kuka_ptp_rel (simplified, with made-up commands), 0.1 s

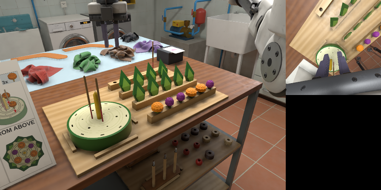R joints 43 107 -81 96 -72 96 -89, 741 72 1100, 0 0 -100, -57 -82 0, 22. Torso joints 678. Base. Camera 153 367 1273, 71 -50 -50, -59 -81 -3

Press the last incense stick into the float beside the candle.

PTP_REL {A1 1.22, A2 -0.16, A3 -0.41, A4 -2.41, A5 -0.60, A6 0.40, A7 -1.60}
